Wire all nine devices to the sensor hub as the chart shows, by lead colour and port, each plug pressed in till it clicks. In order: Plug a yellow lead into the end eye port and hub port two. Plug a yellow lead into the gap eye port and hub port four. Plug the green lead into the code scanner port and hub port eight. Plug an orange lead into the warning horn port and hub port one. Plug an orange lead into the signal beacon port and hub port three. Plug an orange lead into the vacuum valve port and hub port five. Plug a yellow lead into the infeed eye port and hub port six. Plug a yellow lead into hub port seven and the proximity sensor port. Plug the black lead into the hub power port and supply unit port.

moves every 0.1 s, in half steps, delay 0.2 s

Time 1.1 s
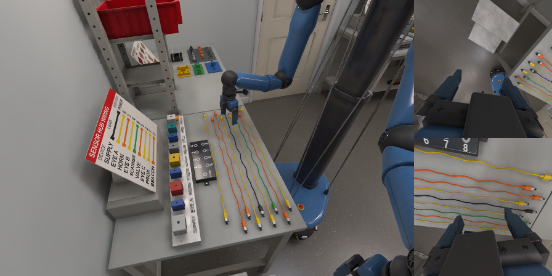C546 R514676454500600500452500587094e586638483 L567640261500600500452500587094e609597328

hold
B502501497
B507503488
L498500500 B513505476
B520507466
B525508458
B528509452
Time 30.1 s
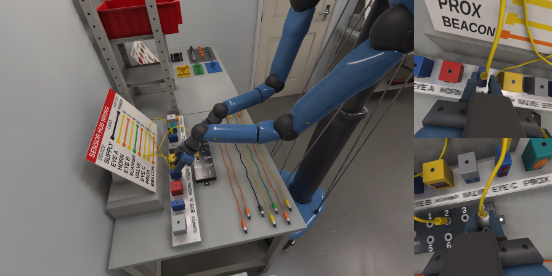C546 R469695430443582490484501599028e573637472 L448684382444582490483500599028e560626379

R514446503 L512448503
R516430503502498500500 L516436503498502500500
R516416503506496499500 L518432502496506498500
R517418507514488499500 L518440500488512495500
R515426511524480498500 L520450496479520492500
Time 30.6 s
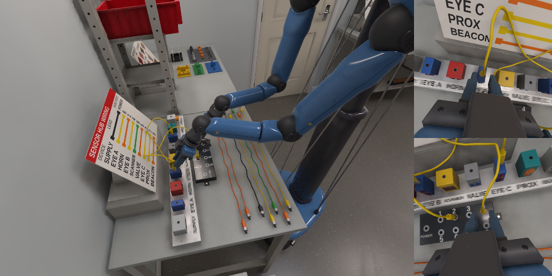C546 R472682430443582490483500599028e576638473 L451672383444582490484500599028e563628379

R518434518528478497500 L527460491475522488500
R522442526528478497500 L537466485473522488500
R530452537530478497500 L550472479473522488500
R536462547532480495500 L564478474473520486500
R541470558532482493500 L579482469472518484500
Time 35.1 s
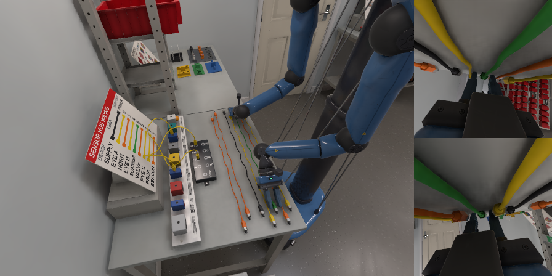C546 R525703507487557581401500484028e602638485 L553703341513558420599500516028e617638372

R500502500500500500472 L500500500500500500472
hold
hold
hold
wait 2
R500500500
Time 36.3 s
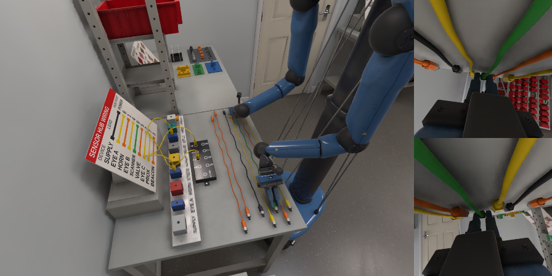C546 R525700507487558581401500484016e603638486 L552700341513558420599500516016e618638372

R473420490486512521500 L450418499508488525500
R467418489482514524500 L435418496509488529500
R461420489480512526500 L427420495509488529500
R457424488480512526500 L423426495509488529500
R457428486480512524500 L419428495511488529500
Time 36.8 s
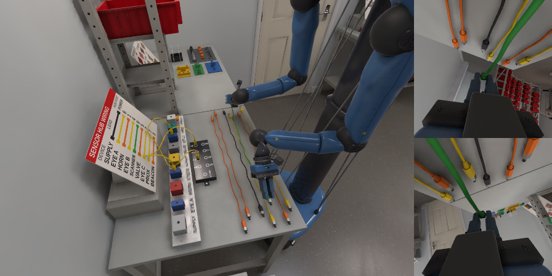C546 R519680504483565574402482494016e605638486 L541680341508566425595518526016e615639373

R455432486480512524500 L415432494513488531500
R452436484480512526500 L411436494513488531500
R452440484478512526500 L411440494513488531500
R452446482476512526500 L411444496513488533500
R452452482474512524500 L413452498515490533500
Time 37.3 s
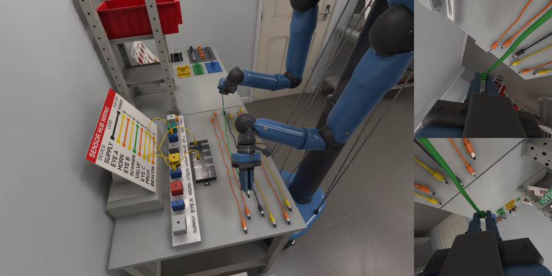C546 R507661500474573563409459511016e597639483 L518661339496574433582540540016e597639375

R456458482474510524500 L416458502517490533500
R458464480474510524500 L420464503517490533500
R460470478472510525500 L422470505519490532500
R461474473472510523500 L425476511521490530500
R465480471472510523500 L427480517521488530500
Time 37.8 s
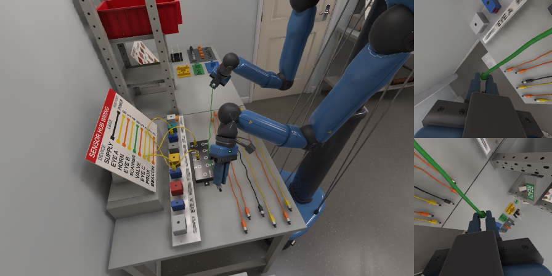C546 R494648495462579547424444532016e586639480 L494648339479580443562556555016e579635374

R469486465470510521500 L430484524521488528500
R472490458470510519500 L433488532523490528500
R475492450469512517500 L438492546525490528500
R480496440467512515500 L443496557526488526500
R488502431467512513500 L448502571526488524500
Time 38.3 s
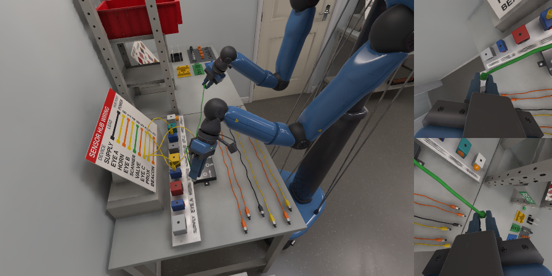C546 R484643486449581529440442555016e581639479 L474643344462582456539557573016e568630373

R495506420467512513500 L451504585528488522500
R500512414467514509500 L459510596528486520500
R506518409466514505500 L465514604530486515500
R510526407466514505500 L472518607529486513500
R512534409468516503500 L478524606529484511500
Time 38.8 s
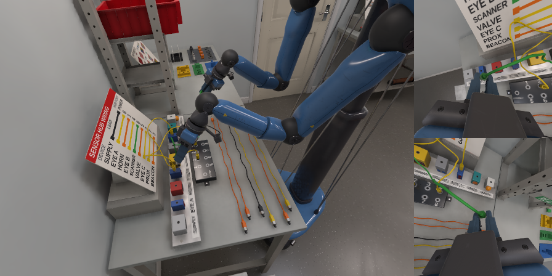C546 R481644465442581511455457578016e581639478 L459644365449581471517542589016e563628377

R512548413470518499500 L483532602529482509500
R513560421470520497500 L484538594531480509500
R512578435470520497500 L489550575531478507500
R510592451472520497500 L493560557527478506500
R507598469478516498500 L495568537520484502500
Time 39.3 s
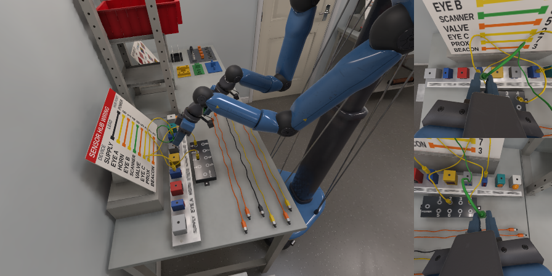C546 R484656441442581497471483594016e583639477 L453652394444581485497516599016e561626385

R505596484488512497500 L498572520512490501500
R501584494494506499500 L501566508506494501500
R500568498 L500558502
R496550500 L496546498
R490534501 L492532499
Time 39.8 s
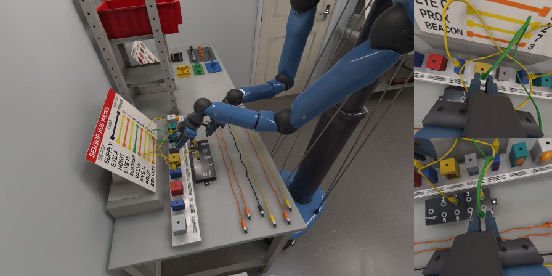C546 R486681433443582491484500599016e587639479 L451670403444582491483500599016e561626387

R480518498 L482516496
R473506494 L471506495
R474502496 L472500497
R478500498 L480500496
R490498499 L490498497
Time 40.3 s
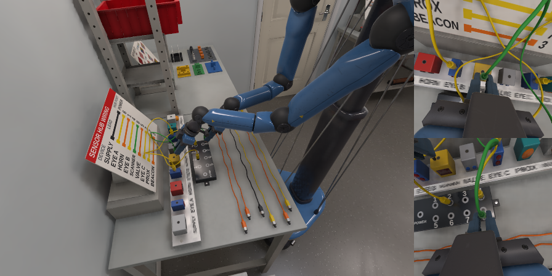C546 R482689432443582491484500599016e584639478 L447678402443582491483500599016e557624387

hold
R502498500
hold
R500500500 L500502500
R500506500 L500506500
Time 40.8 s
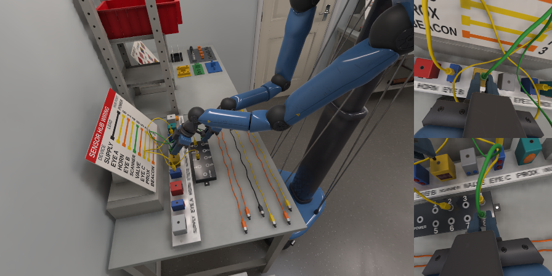C546 R479689432443582491484500599016e582639476 L444678402443582491483500599016e555622388

R500510500 L500510500
R500510500 L500512500
R502510500 L500512502
R502512500 L502514502
R502516500 L502516500
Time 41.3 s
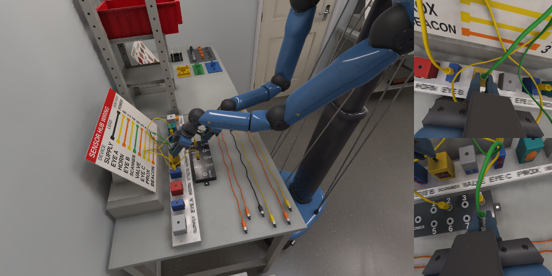C546 R478691431443582491484500599016e582639476 L444680402444582491483500599016e554621388

R500520500 L502520500
R500526500 L502526500
R500528500 L502528500
R500530500 L500532500
hold
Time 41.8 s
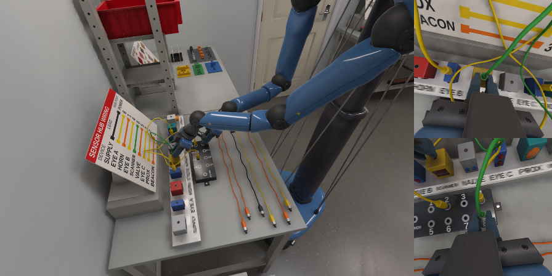C546 R479694431441581491484500599016e581639476 L444683402442581490483500599016e554621388

hold
R500512500 L502512502
R500504500 L502504502
R500502500 L502502502
hold
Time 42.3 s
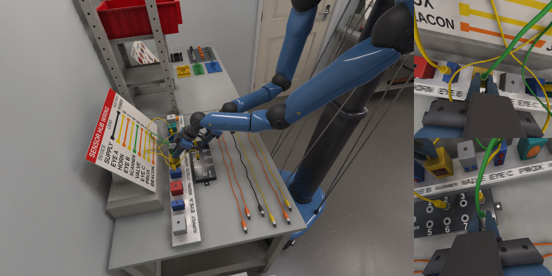C546 R479695431441580491484500599016e581639476 L444684402442581490483500599016e554621388

hold
R500502500500500498512 L502502500500502498512
hold
hold
hold
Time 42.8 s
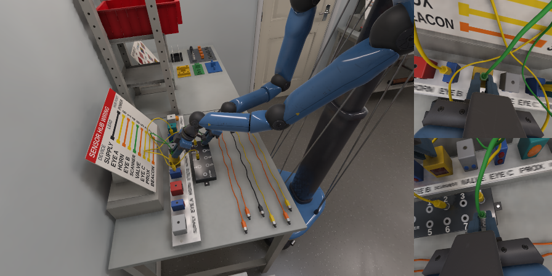C546 R479695431443582491484500599016e581639476 L444684402443581490484500599016e554621388

L500498500
hold
R502494500 L500494500
R504484502 L504486502
R508470501 L508472501
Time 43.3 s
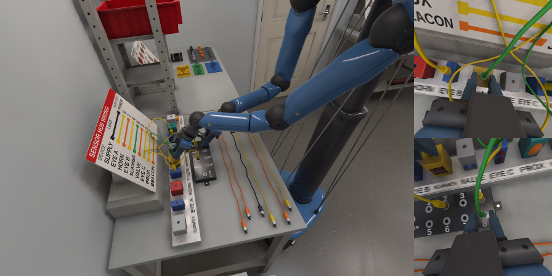C546 R479695431444582491484500599028e581639476 L444684402443582491484500599028e554621388

R512454503 L512456503
R514438503502498500500 L514442503
R516422503 L516434503498502498500
R516418503508492499500 L518436500492508497500
R515422507520482498500 L518444496483516493500
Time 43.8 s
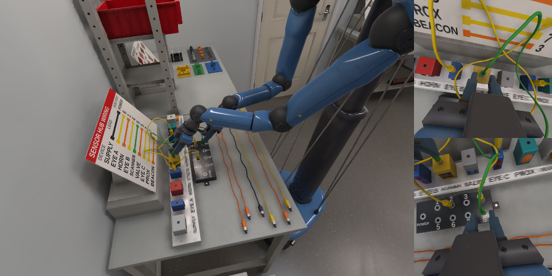C546 R481685432444582491483499599028e583639477 L447674402443582491484500599028e557624387

R511428511526478498500 L519456488477522490500
R509438515528478497500 L524462480473522488500
R508446523530480497500 L533470469473520486500
R509454531530480495500 L540474458473520486500
R510466539530480493500 L551480445473520486500
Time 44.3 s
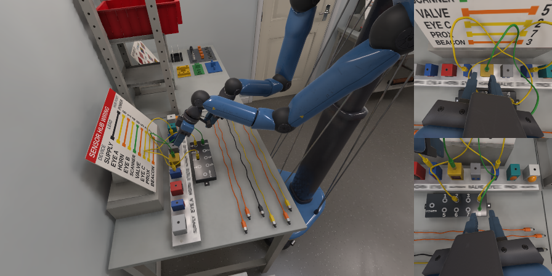C546 R485664435446584497468483593028e582639476 L453660400447584485500517599028e559625387

R508474547532482493500 L560486434472518484500
R509482551531484491500 L566492426474516482500
R509488555531484491500 L569496421474516480500
R509496557531484489500 L571500419474514478500
R509502557529486487500 L573504417476514478500
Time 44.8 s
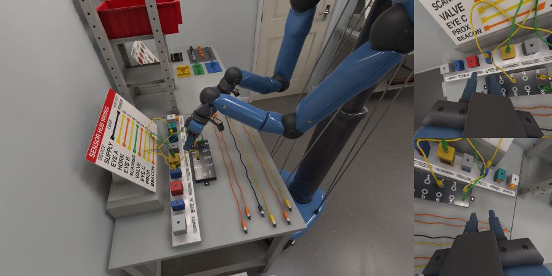C546 R488655446450586512450461577028e580638475 L467655384456586473522539589028e567630383

R509506555529488485500 L571508419476514476500
R509510553531488485500 L571512419476512476500
R508514549529486483500 L567516424478512474500
R508518547528486481500 L564520428478512474500
R508522543528488481500 L560522434480512474500
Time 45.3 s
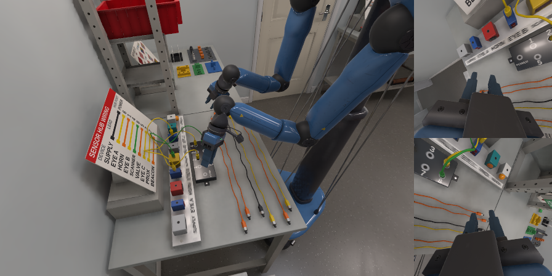C546 R490656462458586530435448556028e580639476 L487656362469586459543551574028e579635378

R506524542526488482500 L557524439479512472500
R506526540526488480500 L553526443479512472500
R505528536526488478500 L549530447481512472500
R505530532526488478500 L546532450483512471500
R505532530526488478500 L540532454483512469500
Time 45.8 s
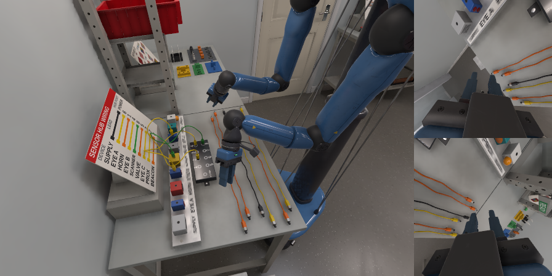C546 R492663474468582547420450533028e580639477 L504662344485582445565550557028e589637375

R503532528524486478500 L536534459483514469500
R502534526522486478500 L533536463485514471500
R502538526522488478500 L529538465485512471500
R502540524524486476500 L523540470485514469500
R500542520522486476500 L518542474487514469500
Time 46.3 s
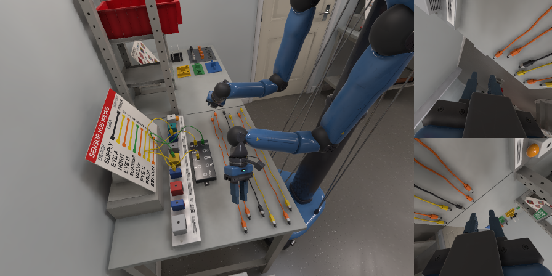C546 R493672482479575563407464511028e578638476 L515672332500575434584536541028e594638374

R497544516522486476500 L514542477487514471500
R497544514520486476500 L510544481487514471500
R499546512518486476500 L505546486490514473500
R499542510516488480500 L503542490490512477500
R499538506513490485500 L501538494492510481500
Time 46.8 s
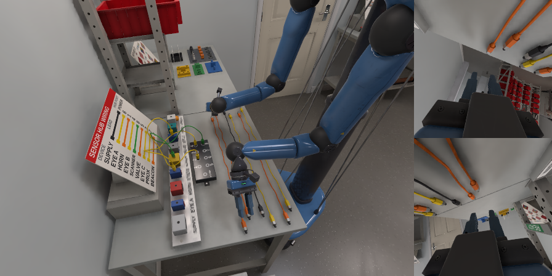C546 R492684488486564576401486493028e574638474 L520684325511564424596514526028e593638373

R498532502509492489500 L502532498497508488500
R500528500 L500526498500504496500
R502518500 L502518500
L500508500500500500500
R500500500
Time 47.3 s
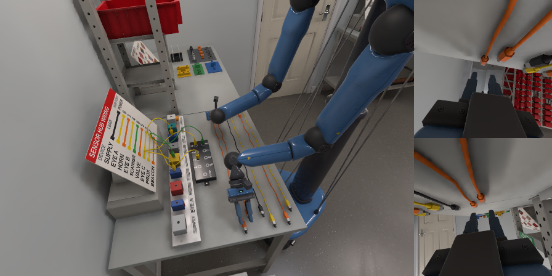C546 R492694489487557581401501484028e569637472 L520694323514558419599500517028e588637373

hold
hold
R496512498 L498510500500502500500
R494524497498498500500 L494522501500504500500
R496528498 L496528500
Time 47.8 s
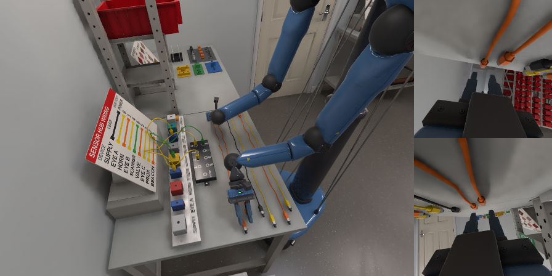C546 R492695489487557581401500484028e569636472 L520696323514558419599500517028e588637373

R500528500 L498528500
R500522500 L500520500
R500514500 L500512500
R500506500 L500506502
hold
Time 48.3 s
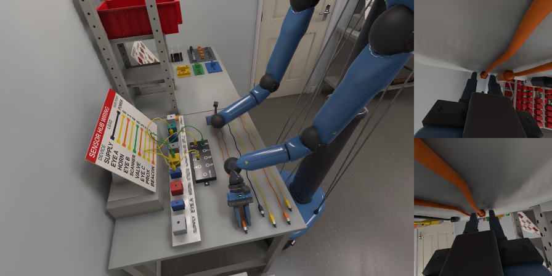C546 R491702489487558581401500483028e566636471 L519702323513557419599500515028e585637373

hold
R500502500500500500472 L500502500500500500472
hold
hold
hold
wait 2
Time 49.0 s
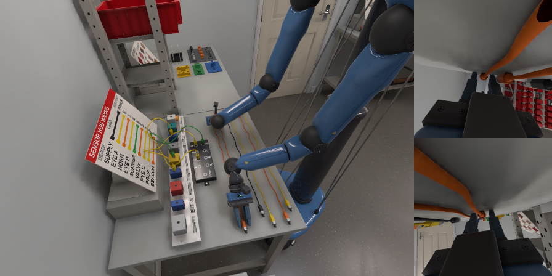C546 R491703489486557581401500483027e565635470 L519703323513557419599500516028e584636373

R500500500 L502500500
R500490500 L502490500
R500478498 L500476500
R500460496496502504500 L496458500501498506500
R497442494493506511500 L496444502503494512500
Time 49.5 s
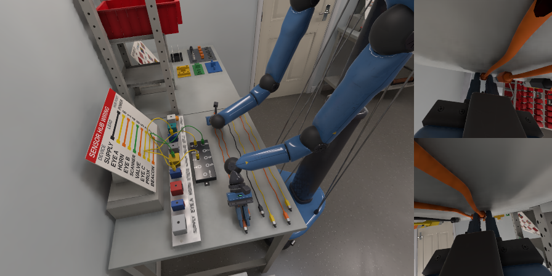C546 R491702489486558581401500483016e566636471 L519702323513557419599500515016e585637373

R495428494489510517500 L492428503506490520500
R491418493486512521500 L486418501508488525500
R487416491482514524500 L480416500509488529500
R483416487480514526500 L476416500509486531500
R481420488480514526500 L472420501511486531500
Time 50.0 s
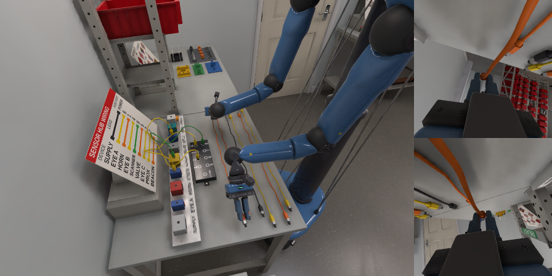C546 R490685487484563576401487490016e572637473 L517685324509563423597513522016e591638373

R481424488480512526500 L468426499513488531500
R479430488478512526500 L464430499513488531500
R479436486478512526500 L460434500513488531500
R479442486478512524500 L458442498513488531500
R479448486476512524500 L454450498513488531500
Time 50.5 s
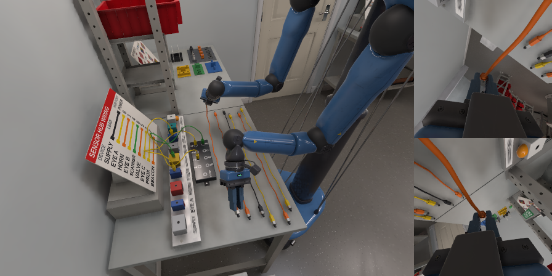C546 R485664484476573564408462508016e572637474 L509664324497572431585538536016e588637372

R478456484476512524500 L452456498515490531500
R480462482476510524500 L450460501517490531500
R482466478474510524500 L446464503517490531500
R484470475474510522500 L446470503517490529500
R484476473474510520500 L446476505519490528500
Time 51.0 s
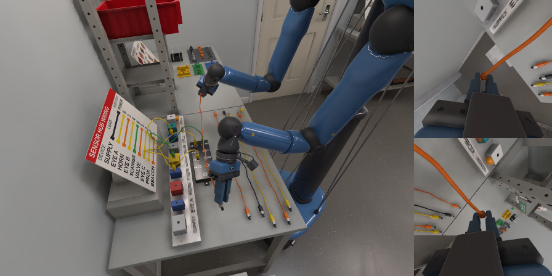C546 R479650479464579550421446528016e569636473 L496650323482578441566554551016e579635370

R485480467472510521500 L442480507521490528500
R488484459472510521500 L443486511521490528500
R490490451472510519500 L445490517523490528500
R493494442469512517500 L448492525522490526500
R496496430469512515500 L451496531524488524500
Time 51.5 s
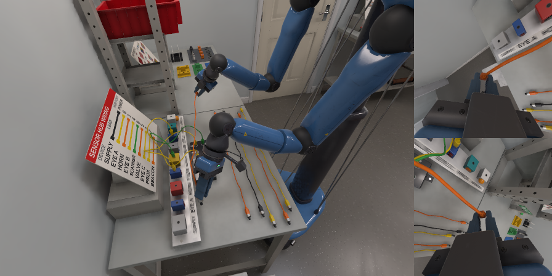C546 R475644470452581533436442550016e568636473 L480644325466581452544559568016e571631367

R500500416469512513500 L453500540526488524500
R505504403469512511500 L460504548526488522500
R509508397469512511500 L466506551526488518500
R511512395470510507500 L473508555526488516500
R513516394472510505500 L479512556525488514500
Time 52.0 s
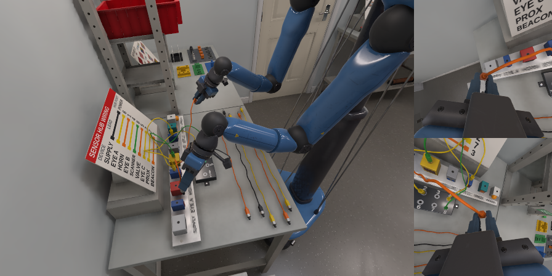C546 R474643449444581516451452573016e569636470 L466643335452581467523549584016e566629367

R515520396474512502500 L483516556523488512500
R515526398474514502500 L485520556523486510500
R515534402474514500500 L489524553525486508500
R516548408474516498500 L493532553527484506500
R514558414474518496500 L494540547527482506500
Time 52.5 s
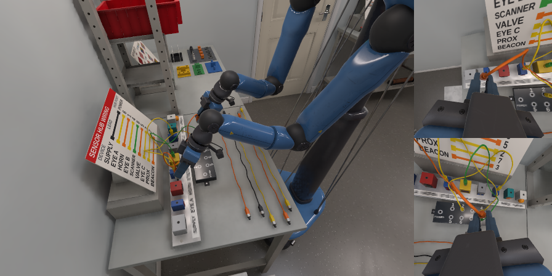C546 R477648420441581502463471588016e568635464 L460647350445581479506529595016e566630370

R512574431474518496500 L493550539525480506500
R509586447476518496500 L495556531522480504500
R507592465482514498500 L498562520518486502500
R504592482488510499500 L499566512510492503500
R503582494 L501564506504496502500
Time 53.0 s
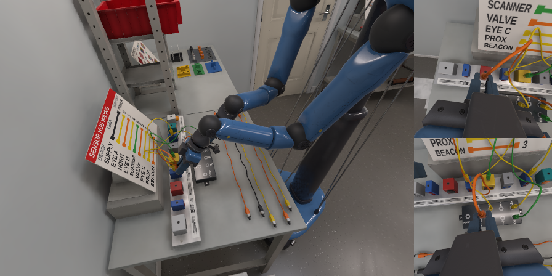C546 R481667398443582492479495598016e569634459 L458660362444582488487506599016e569631372

R500566500 L502556502
R496548500 L496542500
R490534499 L490530499
R480518498 L480516496
R472506497 L473506494
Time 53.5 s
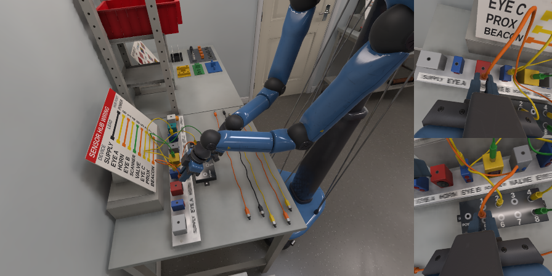C546 R481687395443582491484500599016e569634459 L458676363443582490483500599016e571632373

R472500497 L474500496
R478498498 L480500496
R490498499 L488498497
L498498500
hold
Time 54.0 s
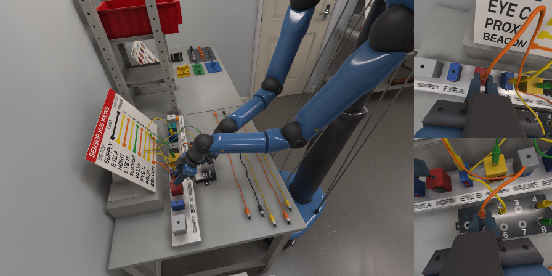C546 R475689394443582491484500599016e565632456 L451679362443582490483500599016e564629372

hold
hold
R500506500500500498500 L500504502502500500500
R502510498 L502508502
R502512498 L502510500
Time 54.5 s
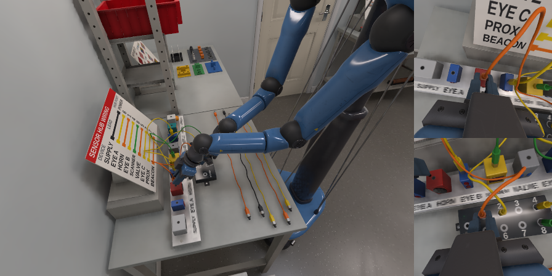C546 R475689394443582491484500599016e564632456 L451678362443582490483500599016e564628372

R502510500 L500510500
R502512500 L500512500
R502516500 L502516502
R502520500 L502520502
R500524500 L500526502
